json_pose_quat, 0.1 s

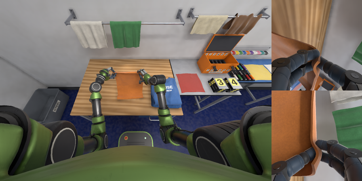R 630 -30 1073, 81 56 -19, 23 0 97, 0, tips 0 -5 141, 12 6 144, -12 7 143. L 630 187 1073, 71 -41 -57, 63 0 78, 0, tips 0 3 141, 12 -4 143, -12 -7 144. Base. Head 0 60. Camera 100 0 1681, 50 0 -87, 0 -100 0
{"right": {"position": [0.630, -0.030, 1.073], "rotation": [0.260, 0.402, 0.658, 0.581], "gripper": 0.000, "thumb": [0.000, -0.005, 0.141], "index": [0.012, 0.006, 0.144], "middle": [-0.012, 0.007, 0.143]}, "left": {"position": [0.630, 0.187, 1.073], "rotation": [0.433, 0.687, 0.560, 0.164], "gripper": 0.000, "thumb": [0.000, 0.003, 0.141], "index": [0.012, -0.004, 0.143], "middle": [-0.012, -0.007, 0.144]}, "base": [0.000, 0.000, 0.000], "head": [-0.002, 1.049]}

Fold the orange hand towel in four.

{"right": {"position": [0.601, -0.031, 1.109], "rotation": [0.292, 0.367, 0.645, 0.603], "thumb": [0.000, 0.018, 0.126], "index": [0.012, -0.014, 0.133], "middle": [-0.012, -0.012, 0.134]}, "left": {"position": [0.601, 0.187, 1.110], "rotation": [0.452, 0.685, 0.546, 0.169], "thumb": [0.000, -0.019, 0.126], "index": [0.012, 0.015, 0.133], "middle": [-0.012, 0.014, 0.133]}}
